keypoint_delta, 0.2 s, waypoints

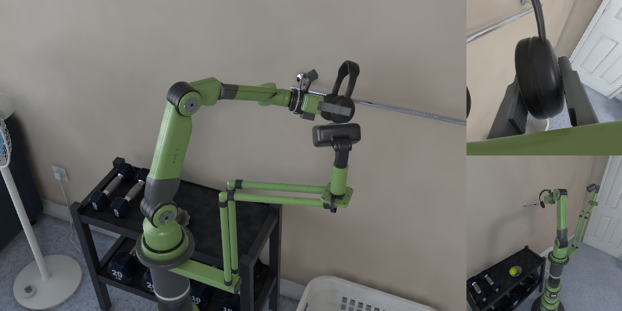R 293 871 1268, 97 25 -5, 8 -50 -86, 34. Camera 2117, -2 63 78, 100 3 0

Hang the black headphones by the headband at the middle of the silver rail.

R532491512509459457499497513
